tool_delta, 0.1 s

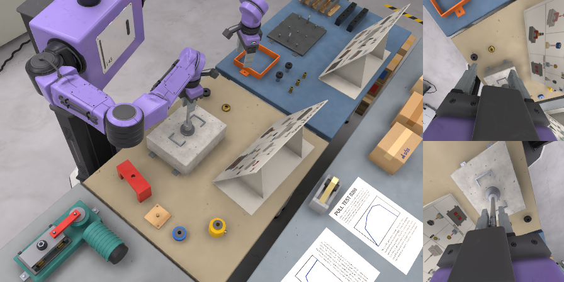R 4 1031 854, -1 100 0, -57 0 82, 23. L 198 954 1037, 0 100 0, 28 0 -96, 70. Base. Camera 1237, 7 82 56, 100 -8 0

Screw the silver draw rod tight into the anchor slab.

R501501500500500500477 L500500500 B500500500
